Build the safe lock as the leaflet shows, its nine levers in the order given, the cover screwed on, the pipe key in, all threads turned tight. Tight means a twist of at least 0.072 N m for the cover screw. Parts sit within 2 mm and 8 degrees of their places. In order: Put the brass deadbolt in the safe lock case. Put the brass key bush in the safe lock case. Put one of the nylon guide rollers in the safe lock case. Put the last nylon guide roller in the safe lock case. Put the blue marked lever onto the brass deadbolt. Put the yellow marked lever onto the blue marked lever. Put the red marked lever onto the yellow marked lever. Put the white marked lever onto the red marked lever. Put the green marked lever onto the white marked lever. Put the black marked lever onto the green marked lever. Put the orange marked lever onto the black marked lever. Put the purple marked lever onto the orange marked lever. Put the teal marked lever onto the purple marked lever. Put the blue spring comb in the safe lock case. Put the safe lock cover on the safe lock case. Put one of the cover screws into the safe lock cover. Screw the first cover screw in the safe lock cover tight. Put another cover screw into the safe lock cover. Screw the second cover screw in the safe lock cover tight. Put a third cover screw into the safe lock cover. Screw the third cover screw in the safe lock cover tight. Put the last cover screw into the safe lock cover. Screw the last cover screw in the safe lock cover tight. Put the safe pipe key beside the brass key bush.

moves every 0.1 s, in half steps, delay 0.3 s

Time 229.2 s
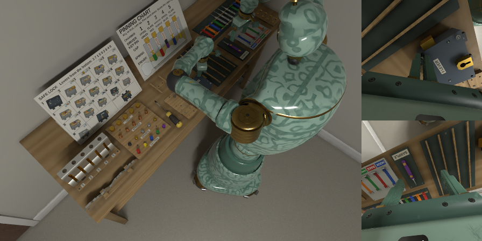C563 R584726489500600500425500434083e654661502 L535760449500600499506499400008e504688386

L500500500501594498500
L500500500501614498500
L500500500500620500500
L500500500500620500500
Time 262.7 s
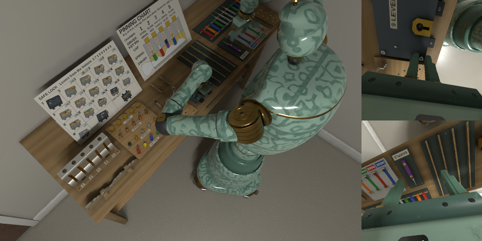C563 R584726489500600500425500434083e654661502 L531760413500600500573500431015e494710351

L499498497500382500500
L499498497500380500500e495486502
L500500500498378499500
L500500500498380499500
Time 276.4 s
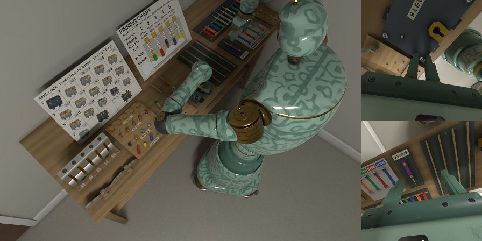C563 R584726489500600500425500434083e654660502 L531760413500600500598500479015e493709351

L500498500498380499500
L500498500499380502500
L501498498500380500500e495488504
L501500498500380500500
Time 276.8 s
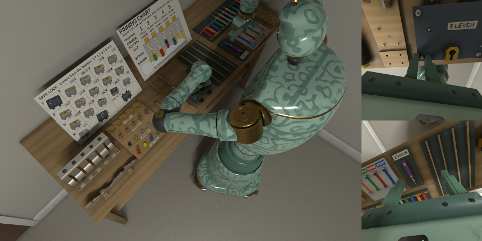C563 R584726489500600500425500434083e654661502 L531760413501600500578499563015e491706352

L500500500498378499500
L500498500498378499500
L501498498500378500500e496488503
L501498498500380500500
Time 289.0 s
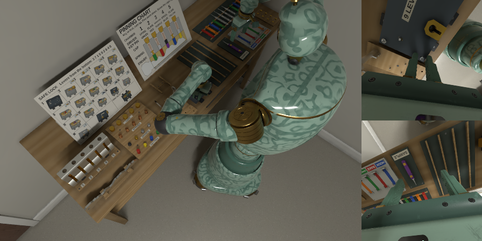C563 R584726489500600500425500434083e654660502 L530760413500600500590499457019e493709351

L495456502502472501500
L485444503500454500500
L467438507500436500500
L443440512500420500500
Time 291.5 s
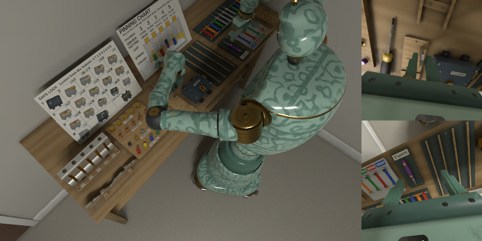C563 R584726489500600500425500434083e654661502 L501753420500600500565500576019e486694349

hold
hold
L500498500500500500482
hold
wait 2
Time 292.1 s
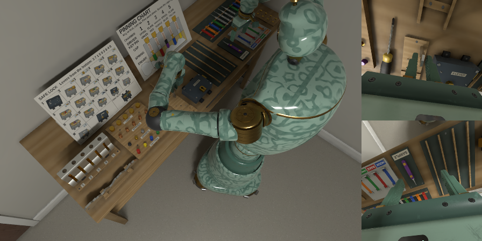C563 R584726489500600500425500434083e654661502 L501753420500600500565500576019e486695349

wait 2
L503484499
L503466499
L504450500
L512442502497498496500
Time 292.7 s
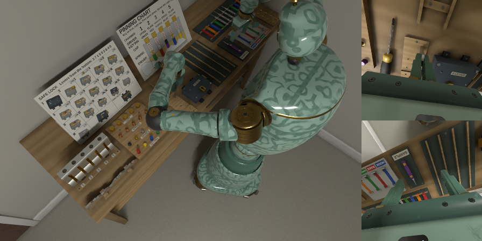C563 R584726489500600500425500434083e654661502 L501753420500600500565500576005e486694349

L537442507496500495500
L565450515494500494500
L583468520494500494500
L593482521495500493500
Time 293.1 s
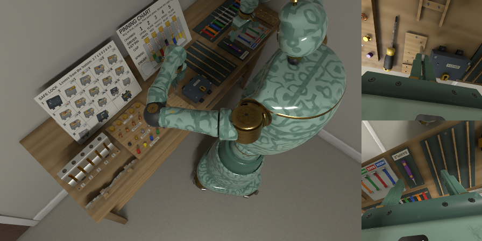C563 R584726489500600500425500434083e654661502 L503742420502600499565500576005e485688350

L590494519495500493500
L581498519497500494500
L569502515496500495500
L557504513497500496500
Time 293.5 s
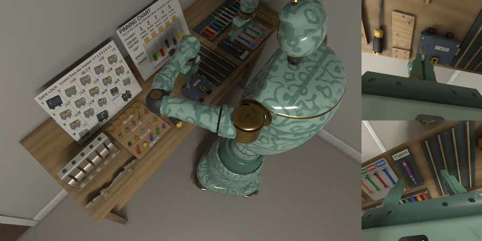C563 R584726489500600500425500434083e654661502 L520736424506600495565500576005e486682360

L541512509497500496500
L527518505
L511514501
hold
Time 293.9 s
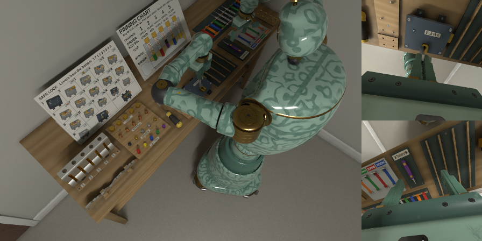C563 R584726489500600500425500434083e654661502 L534737427509599492565500576005e491682369

hold
L500498500
hold
hold
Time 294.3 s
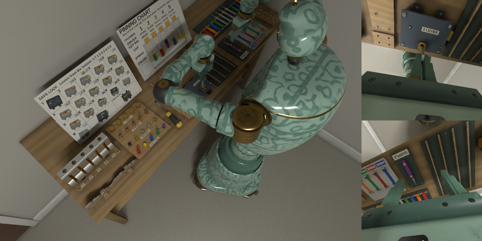C563 R584726489500600500425500434083e654661502 L536739428509599492565500576005e492684371

L501502498
L501504498501500498500
hold
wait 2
L502502501
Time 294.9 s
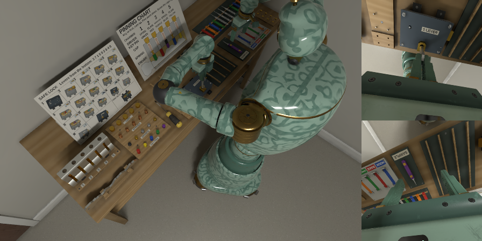C563 R584726489500600500425500434083e654661502 L536740428510599492565500576005e492684371

L502504501498502499500
L501506498
L501506498
L498504499
L497502501501500503500
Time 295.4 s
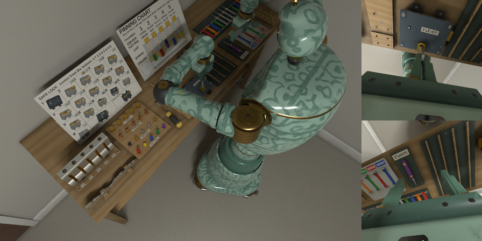C563 R584726489500600500425500434083e654661502 L536741428510599491565500576005e492685371

L501504498505500507500
L506504497509500509500
hold
hold
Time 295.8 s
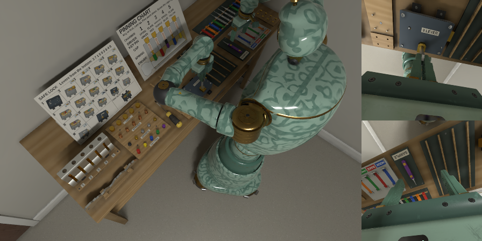C563 R584726489500600500425500434083e654661502 L536742428510599491566500576005e492686371

hold
hold
L505502496505500507500
L508508493510500510500
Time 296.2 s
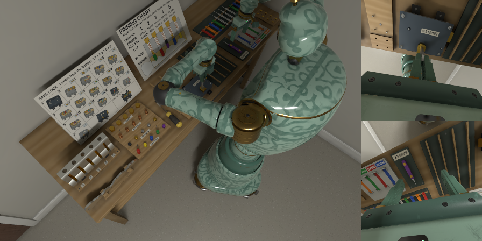C563 R584726489500600500425500434083e654661502 L537742428506600495566500576005e492686371

L506514494e501518494
L502520496
L500520500500500500500
L500516500
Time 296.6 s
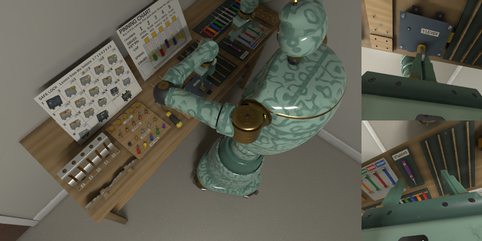C563 R584726489500600500425500434083e654661502 L538743427502600498566500576005e492686371

L501516498
L501518498
L501518498
L502514501
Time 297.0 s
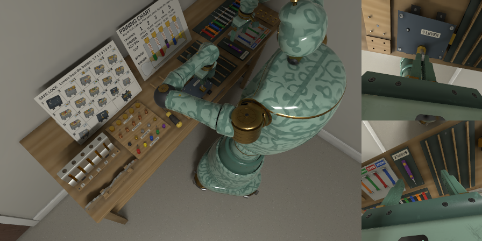C563 R584726489500600500425500434083e654661502 L538747427501600499566500575005e493690370

L502508501
L501502498
hold
hold
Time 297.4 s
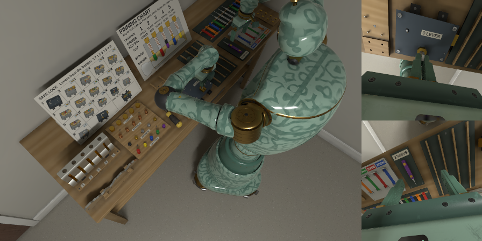C563 R584726489500600500425500434083e654661502 L538751427501600499566500576005e493693370

L501500498500500500540
L501500498500500500540
L500500500500500500537
hold
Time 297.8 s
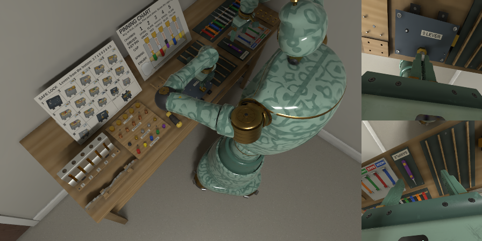C563 R584726489500600500425500434083e654661502 L538751427501600499566500575005e493693369

L500496500
L501482498
L501466498
L501448498
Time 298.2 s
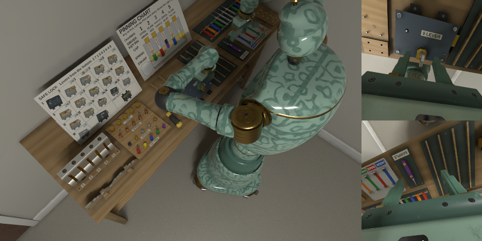C563 R584726489500600500425500434083e654661502 L538752427501600499566500575051e493693369

L497434496
L485424485
L472420469
L454430450
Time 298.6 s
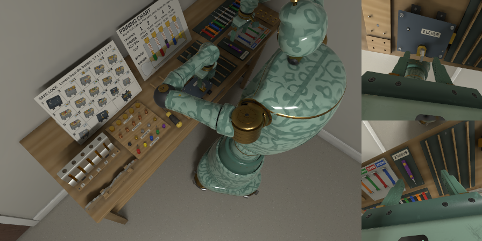C563 R584726489500600500425500434083e654661502 L538745426501600500566500576051e492688370

L441446436e467466423
L432464429e468482408
L427480424e473492399
L428490422e481500396
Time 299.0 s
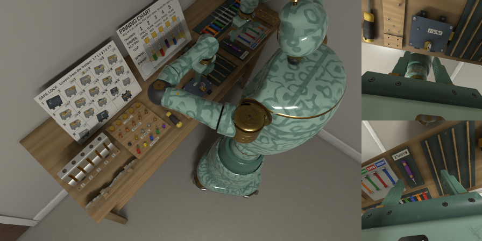C563 R584726489500600500425500434083e654661502 L532729421501600500566499576051e487676363

L427496421
L427500421499498502500
L427502421
L425500421
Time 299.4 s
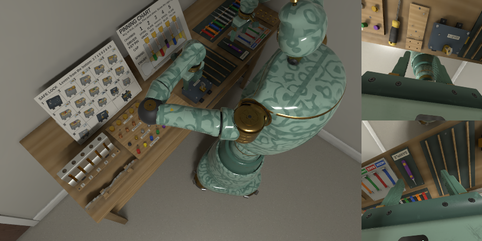C563 R584726489500600500425500434083e654661502 L517724405501600500566499576051e481674342

L427500421
L431500426
L439502433
L450514446
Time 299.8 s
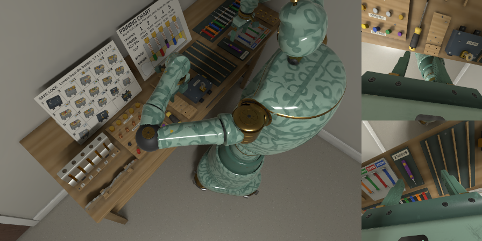C563 R584726489500600500425500434083e654661502 L502724389501600500565499576051e482675319

L463524459
L480518478
L495506493499500502500
L500500500
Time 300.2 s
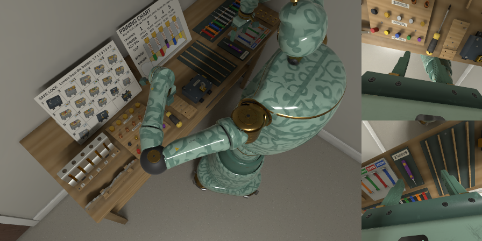C563 R584726489500600500425500434083e654661502 L489725375501600500565499576051e487676303

hold
hold
hold
L502498501
